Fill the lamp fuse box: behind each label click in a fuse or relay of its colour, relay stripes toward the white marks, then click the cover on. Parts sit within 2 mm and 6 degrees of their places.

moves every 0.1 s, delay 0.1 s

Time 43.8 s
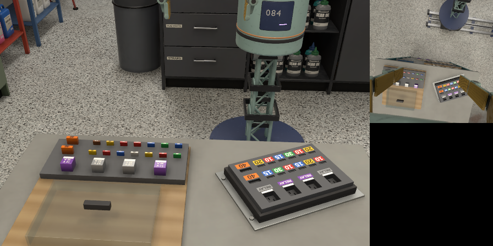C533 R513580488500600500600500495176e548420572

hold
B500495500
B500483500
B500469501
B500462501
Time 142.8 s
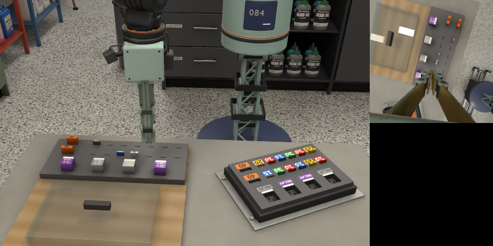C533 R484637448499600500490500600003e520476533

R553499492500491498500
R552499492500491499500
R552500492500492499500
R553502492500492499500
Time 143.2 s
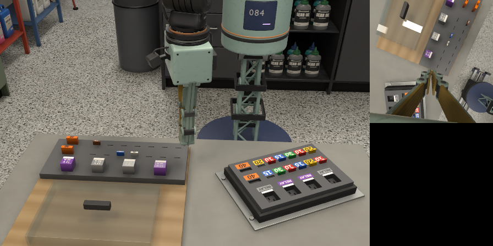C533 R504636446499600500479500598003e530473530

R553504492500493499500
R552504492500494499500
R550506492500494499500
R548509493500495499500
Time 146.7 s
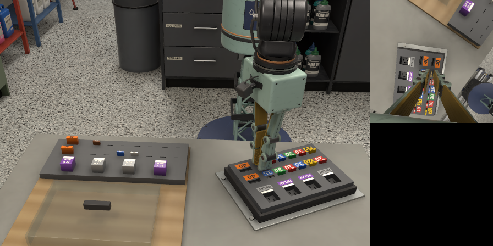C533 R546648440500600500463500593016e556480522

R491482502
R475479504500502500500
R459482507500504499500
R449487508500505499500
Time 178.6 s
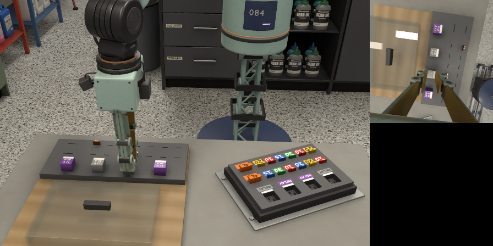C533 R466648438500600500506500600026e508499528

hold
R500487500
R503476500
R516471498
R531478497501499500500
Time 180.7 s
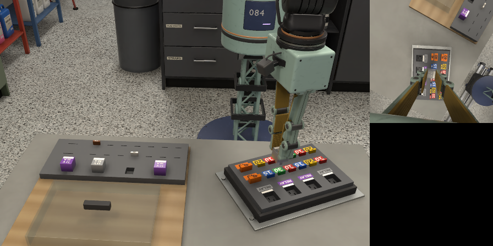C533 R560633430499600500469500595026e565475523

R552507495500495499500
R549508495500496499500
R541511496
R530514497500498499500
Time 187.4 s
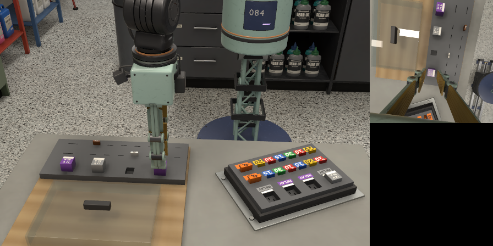C533 R485643437500600500506500600040e519490527

R500513499
R500508500
hold
hold
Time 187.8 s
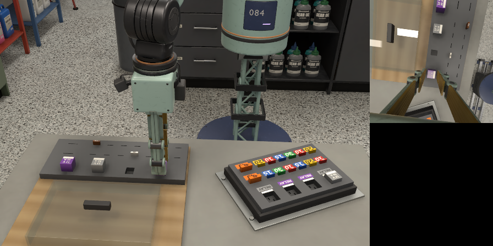C533 R485648437500600501506499600040e519494526

hold
R501500500499500500460
hold
hold
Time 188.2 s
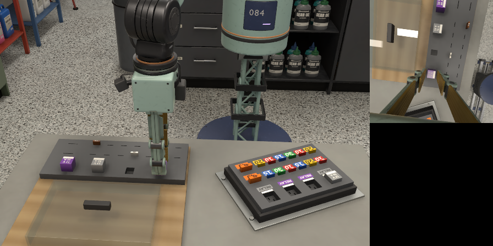C533 R485648437500600500506500600039e519493526

hold
hold
hold
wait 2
R499488500
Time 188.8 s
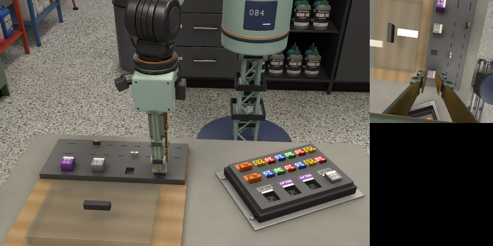C533 R485648437500600500506500600026e519493526

R502476499
R514471498501499500500
R528476495501498500500
R539483493501496501500
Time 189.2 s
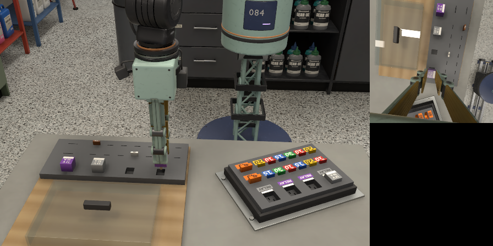C533 R487640437500600499506501600026e521487528

R546486492501495500500
R549491492501494500500
R549494492501493499500
R550494491500492499500
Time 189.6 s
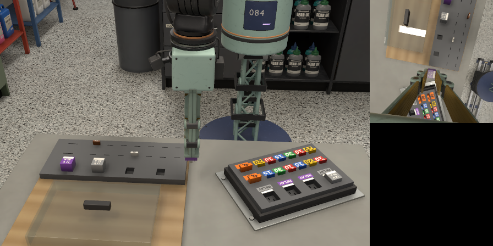C533 R506634434499600500499500600026e533480526

R549496491500491499500
R550498492500491499500
R550499492500490499500
R549500491500490499500
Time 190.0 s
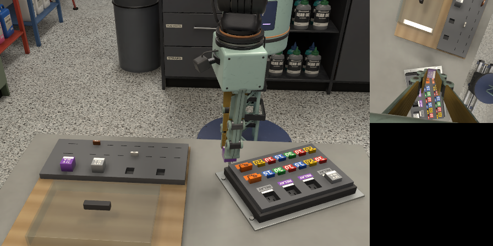C533 R528632430499600500486500599026e546478524

R549501491500491499500
R549503491500492499500
R550504492500492499500
R548507492500493499500
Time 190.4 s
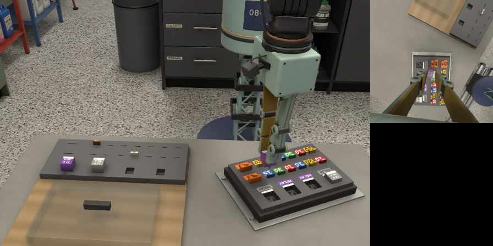C533 R549632427499600500472500596026e559479522

R545509492500495499500
R537512493499496499500
R527514495
R515513497499499499500
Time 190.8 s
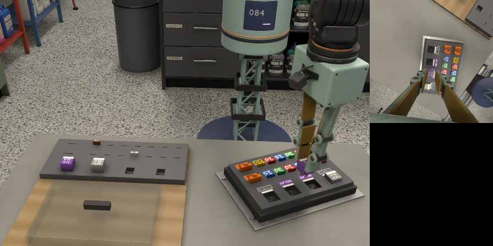C533 R569636424499600501464499593026e571483520

R505509499
R501505500
hold
hold
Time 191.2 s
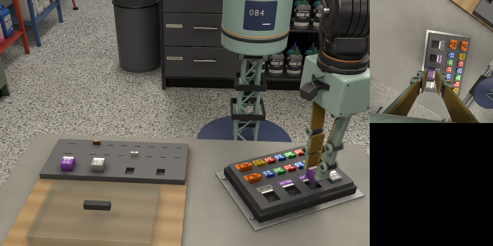C533 R573641423500600500463500593026e573486519

hold
R500504500
R500508500
R499510500
R499508500
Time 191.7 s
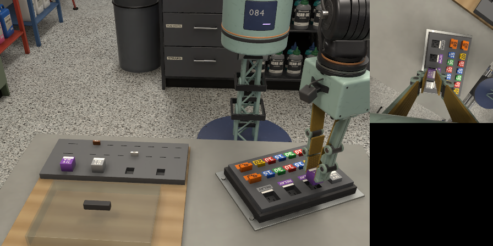C533 R573643423500600500463500593026e573488518

R500507500
R500506500
R500504500
hold
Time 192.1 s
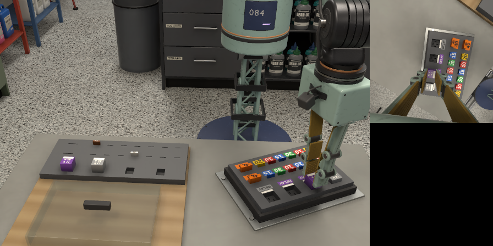C533 R573646423500600500463500593026e573490517

hold
R500500500
R500501500
R500504500
R500508500
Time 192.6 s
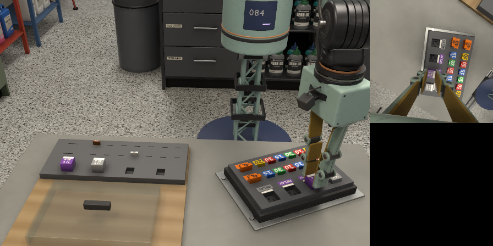C533 R573646423500600500463500593026e573490517

R500511500
R500514500
R500517500
R500520500
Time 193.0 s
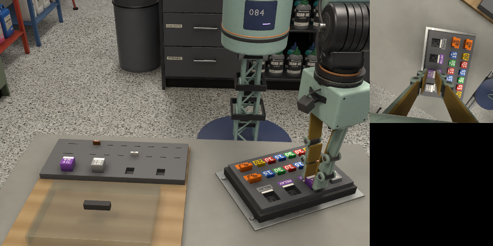C533 R573647423500600500463500593026e573491517

R500519500
R500515500
R500508500
R500501500
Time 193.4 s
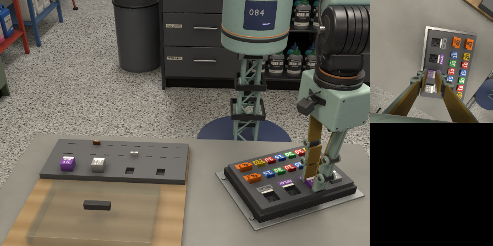C533 R573648423500600500463500593026e573492516

R500499500
hold
hold
R500499500500500500513
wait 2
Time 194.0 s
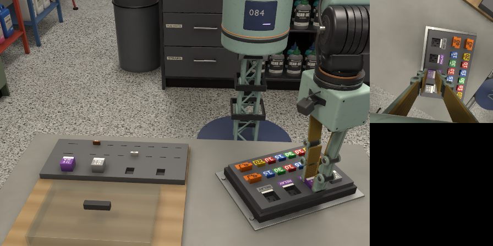C533 R573648423500600500463500593029e573492517

hold
hold
hold
R500496500
R500489500
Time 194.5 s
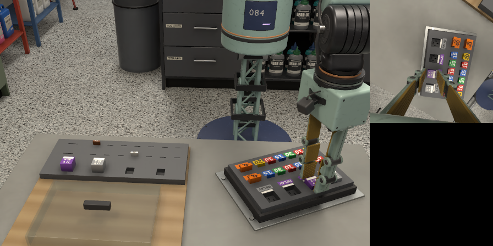C533 R573648423500600500463500593040e573491517

R491482501
R475480503
R459483505500501499500
R450488507500503499500
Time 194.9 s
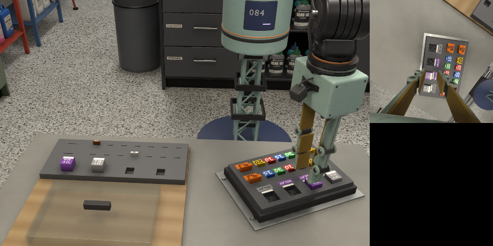C533 R563640424500600500464500593040e567485519

R447492507500503500500
R447493507501503500500
R447495507501504500500
R446496507501505501500
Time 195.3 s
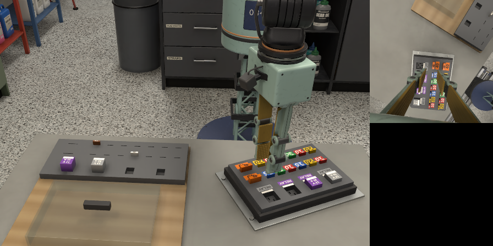C533 R543637427501600500468501595040e556482521

R446497508500506501500
R446497507500506501500
R446498507500506501500
R447498507500506501500
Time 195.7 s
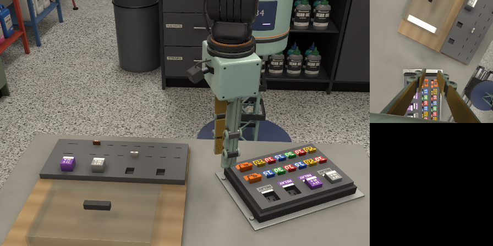C533 R519635430501600500476500597040e542482523

R447499508500507501500
R446499507500507501500
R446500507500506501500
R446500507500506501500
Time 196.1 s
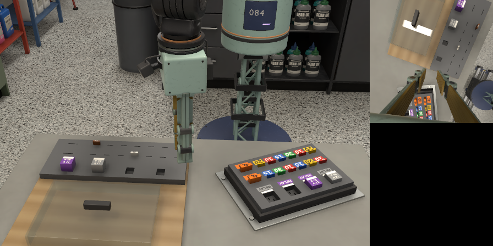C533 R493635433501600500487500599040e524486527

R446500507500507501500
R446501507500506501500
R447502507500506501500
R447502507500506502500
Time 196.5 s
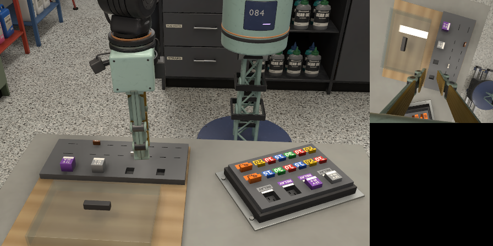C533 R470635436501600500496500600040e511493530

R446504507500505502500
R446504506499504501500
R447506507499504501500
R449508507499503501500
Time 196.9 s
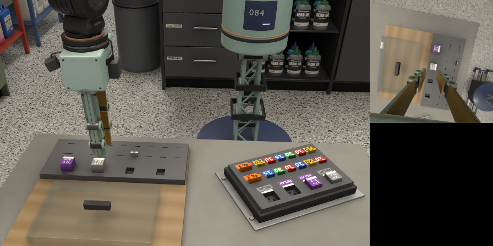C533 R449636438501600501503499600040e501501532

R455511506500502501500
R462512504500502501500
R475513502499501502500
R488511501
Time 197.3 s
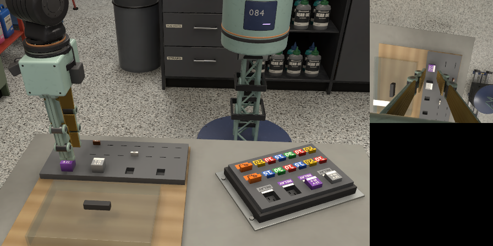C533 R431641440502600501506499600040e489516534

R497508500
hold
hold
hold
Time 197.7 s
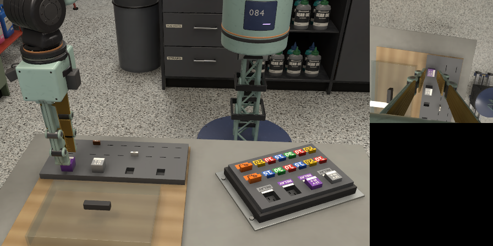C533 R429643441500600500506500600040e488518535

hold
R500507500
R500512500
R500512500
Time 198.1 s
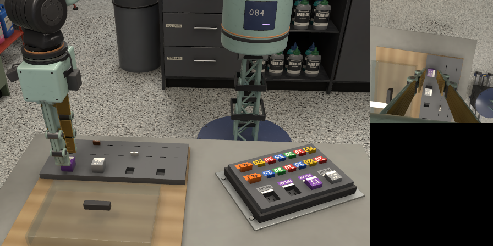C533 R429645441500600500506500600040e488519535

R500507500
hold
hold
hold
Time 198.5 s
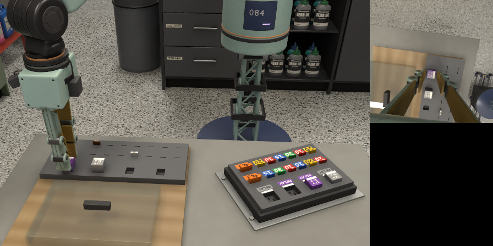C533 R429648441500600500506500600040e488521534

R500500500500500500460
hold
hold
hold
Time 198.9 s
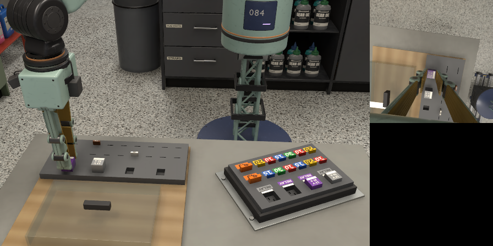C533 R429648441500600500506500600027e488521534

hold
hold
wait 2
R500488500
R503476499
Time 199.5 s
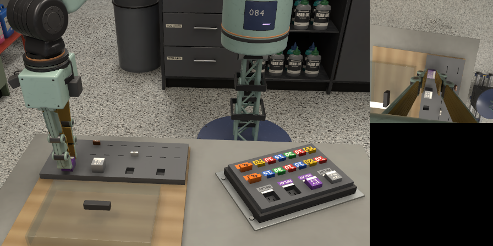C533 R429648441500600500506500600026e488521534

R516471497
R532477494501499500500
R545484492501498500500
R551487491501497500500
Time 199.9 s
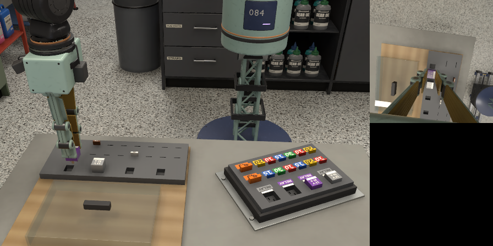C533 R438637439500600499505501600026e495505533

R553491490501496499500
R553493490501495499500
R553494491501495499500
R554495491501494499500
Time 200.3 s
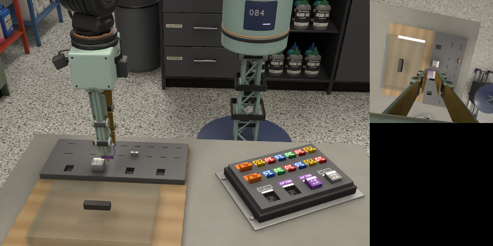C533 R458634435499600499500501600026e505496531

R553497490500494499500
R553497490501494498500
R554497490500493498500
R554498490500493499500
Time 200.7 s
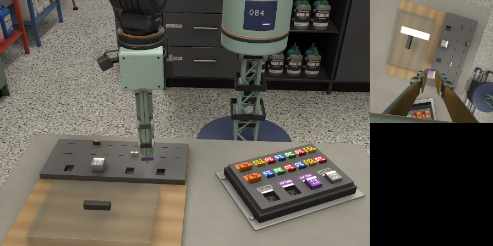C533 R481632432499600500491500600026e519489527

R554499491500493499500
R553500490500493499500
R553500490501493499500
R553500490501493499500
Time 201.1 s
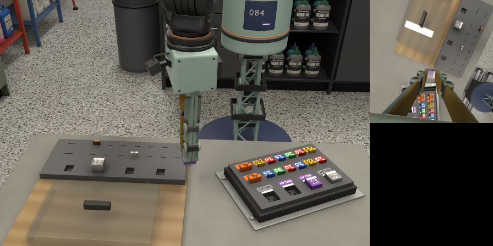C533 R508632427499600500479500598026e536485524

R553501490500493499500
R553503490500494499500
R554503490500495499500
R553505490500495499500
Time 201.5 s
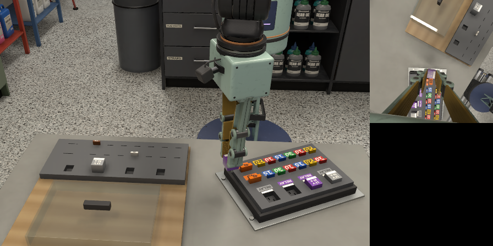C533 R528632424499600500470499595026e547485521

R552506491499496499500
R549508491499497499500
R541511493500498499500
R531513494500498499500
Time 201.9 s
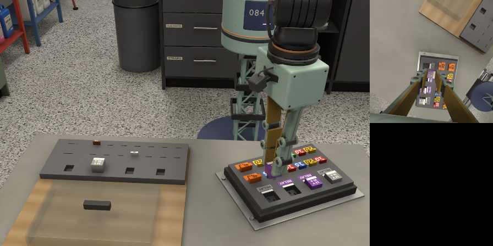C533 R551635420499600500465500594026e560487519

R518513497
R507509499
R501505500
R500502500
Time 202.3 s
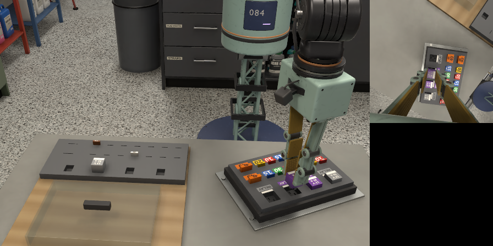C533 R560640418499600500463500593026e565491517

hold
hold
R500504500
R500508500
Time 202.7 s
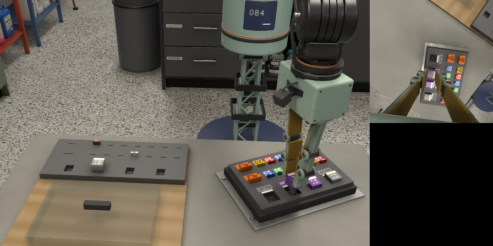C533 R560641418500600500463500593026e565491517

R500510500
R500508500
R500506500
R500506499
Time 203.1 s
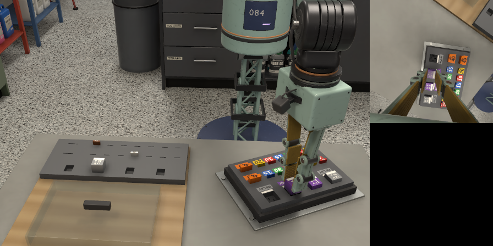C533 R560645418500600500463500593026e565494516

hold
R500501500
hold
hold
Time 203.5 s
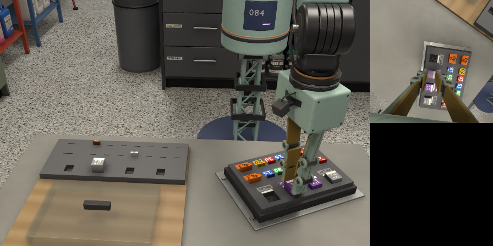C533 R560646418500600500463500593026e565495516

R500504500
R500508500
R500512500
R500514500
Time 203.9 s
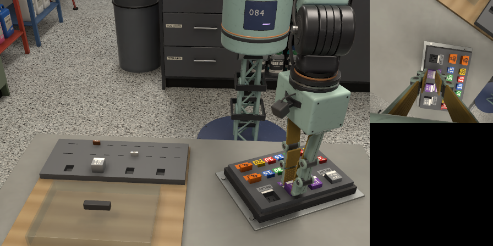C533 R560647418500600500463500593026e565496515

R500517500
R500520500
R500520500
R500516500
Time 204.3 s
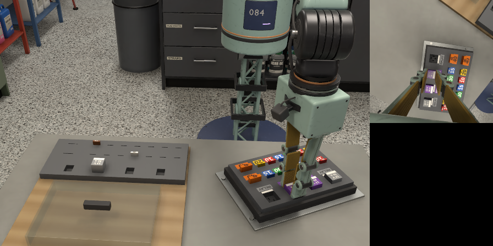C533 R560648418500600500463500593027e565498515

R500508500
R500501500
R500499500
hold
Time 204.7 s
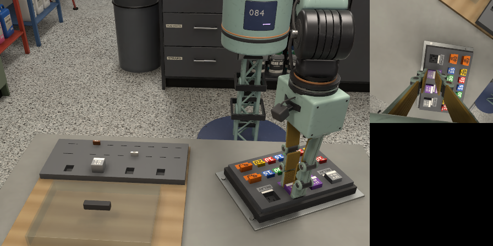C533 R560648418500600500463500593026e565497515

hold
R500499500500500500513
hold
hold
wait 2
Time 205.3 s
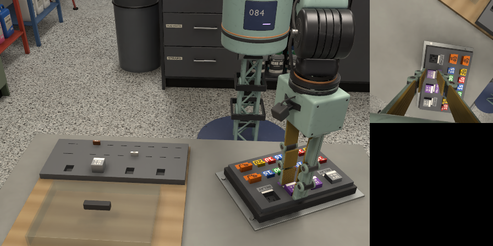C533 R560648418500600500463500593040e565497515

hold
R500496500
R500489500
R492482502
R478480505500501500500
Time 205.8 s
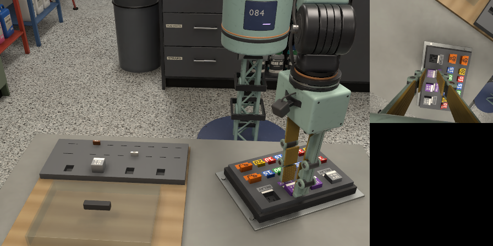C533 R559644418500600500463500593040e565494516

R463482507500502500500
R454487509500503499500
R450491509500504499500
R449493511501505500500
